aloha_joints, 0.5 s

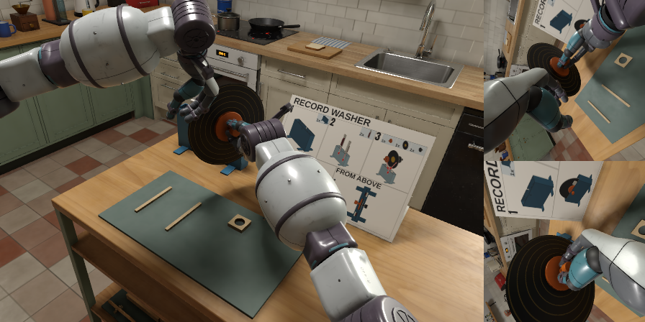R joints 76 8 -63 78 48 -47 159, 848 298 218, 34 94 0, 39 -14 -91, 7, tips 21 40 152, 30 71 154, 5 66 154. L joints 93 51 -64 101 55 -108 21, 706 359 297, -31 48 -82, -92 5 38, 34, tips 22 -30 153, 30 -85 154, 6 -85 154. Torso joints 528. Base. Camera 138 -236 698, 68 48 -55, 60 -80 5
[1.624, 0.888, -1.111, 1.758, 0.967, -1.890, 0.367, 0.29, 0.022, -0.030, 0.153, 0.030, -0.085, 0.154, 0.006, -0.085, 0.154, 1.328, 0.138, -1.103, 1.365, 0.841, -0.812, 2.769, 0.06, 0.021, 0.040, 0.152, 0.030, 0.071, 0.154, 0.005, 0.066, 0.154, 0.528, 0.000, 0.000, 0.000]

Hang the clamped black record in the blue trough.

[1.834, 0.796, -1.282, 1.486, 0.928, -1.916, 1.091, 0.29, 0.022, -0.031, 0.153, 0.030, -0.085, 0.154, 0.006, -0.085, 0.154, 1.320, 0.138, -1.104, 1.364, 0.840, -0.807, 2.769, 0.00, 0.025, 0.069, 0.141, 0.029, 0.051, 0.145, 0.006, 0.057, 0.150, 0.529, 0.000, 0.000, 0.000]
